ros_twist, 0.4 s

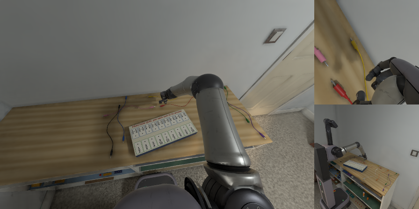R 631 -131 61, -1 0 -100, 97 25 0, 13, tips 14 21 91, 14 58 91, 5 37 62, -8 34 55. Base. Head -8 52. Camera 126 -12 679, 61 -9 -79, -14 -99 0

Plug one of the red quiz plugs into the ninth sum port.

twist: {linear: {x: -0.014, y: 0.020, z: -0.086}, angular: {x: 0.00, y: 0.00, z: -0.07}}
gripper: {position: 0.013}
thumb: {thumb_x: 0.000, thumb_y: 0.000, thumb_z: 0.000}
index: {index_x: 0.000, index_y: 0.000, index_z: 0.000}
middle: {middle_x: 0.000, middle_y: 0.000, middle_z: 0.000}
ring: {ring_x: 0.000, ring_y: 0.000, ring_z: 0.000}
cmd_vel: {linear: {x: 0.000, y: 0.000}, angular: {z: 0.000}}
head: {pan: 0.00, tilt: 0.00}
